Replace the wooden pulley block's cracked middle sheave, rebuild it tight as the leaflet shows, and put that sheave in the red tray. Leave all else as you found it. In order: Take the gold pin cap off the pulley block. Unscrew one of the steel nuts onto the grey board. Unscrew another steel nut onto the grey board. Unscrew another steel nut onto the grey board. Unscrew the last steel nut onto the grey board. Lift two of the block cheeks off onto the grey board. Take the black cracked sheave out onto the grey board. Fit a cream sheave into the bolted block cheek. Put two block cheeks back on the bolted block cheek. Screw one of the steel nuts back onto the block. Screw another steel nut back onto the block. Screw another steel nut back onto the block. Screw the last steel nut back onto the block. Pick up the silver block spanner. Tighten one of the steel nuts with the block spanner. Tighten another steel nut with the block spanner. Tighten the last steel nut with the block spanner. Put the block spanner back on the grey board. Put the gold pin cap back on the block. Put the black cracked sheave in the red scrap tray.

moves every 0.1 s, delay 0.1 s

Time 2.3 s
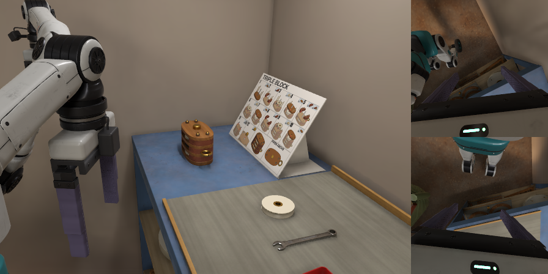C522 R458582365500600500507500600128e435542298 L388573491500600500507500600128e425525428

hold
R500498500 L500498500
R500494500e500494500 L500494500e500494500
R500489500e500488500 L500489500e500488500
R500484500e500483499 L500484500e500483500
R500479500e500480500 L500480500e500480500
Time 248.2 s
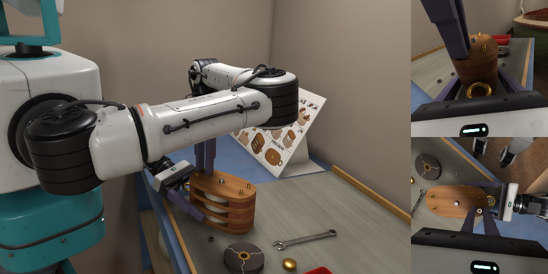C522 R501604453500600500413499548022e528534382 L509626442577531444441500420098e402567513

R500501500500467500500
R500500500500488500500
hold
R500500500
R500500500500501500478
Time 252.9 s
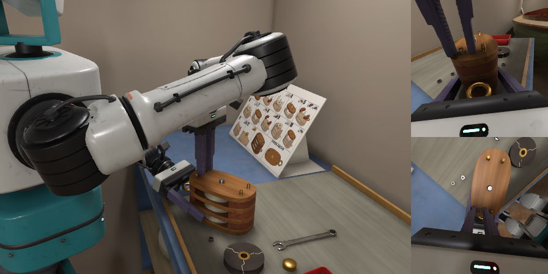C522 R501604453500600500443500418022e525519383 L509626442577531444441500420098e402567513

R500500500500454500500
R500501500500445500500
R501501500500443500500
R501500500500442500500
R500500500500443500500
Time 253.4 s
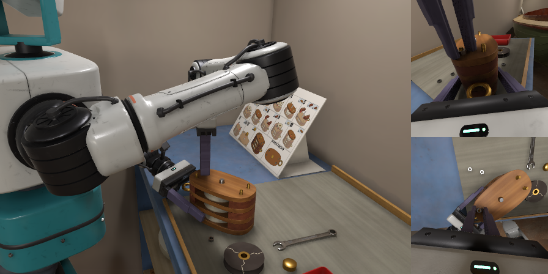C522 R502604453500600500538500407022e526524383 L509626442577531444441500420098e402567513

R500500501500443500500
R500500500500442500500
R500500500500442500500e500502501
R500500500500443500500
R500500501500443500500
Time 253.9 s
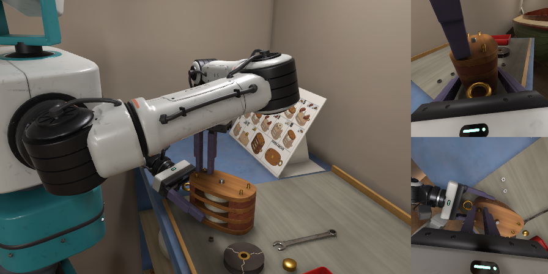C522 R502604453500600500598500480022e527527383 L509626442577531444441500420098e402567513

R500501500500443500500
R500500500500443500500
R500500500500442500500
R500500500500442500500
R500500500500443500500
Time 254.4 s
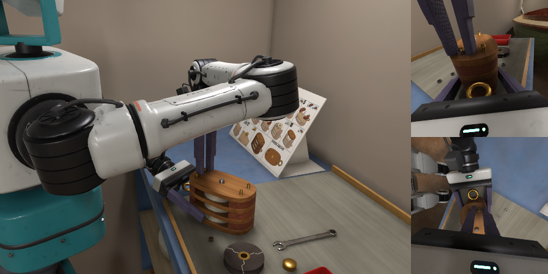C522 R501604453500600500563500578022e528530382 L509626442577531444441500420098e402567513

R501500500500443500500
R500500500500443500500e500500500
R500501500500443500500
R500500500500442500500
R500500500500442500500
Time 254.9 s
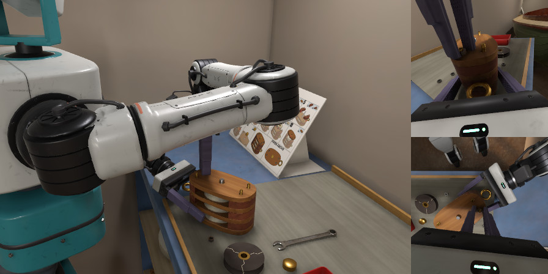C522 R501604453500600500461499592022e528532382 L509626442577531444441500420098e402567513

R500500500500443499500
R500500500500443499500
R500500500499446500500
R500501500499467500500
R500501500500489500500
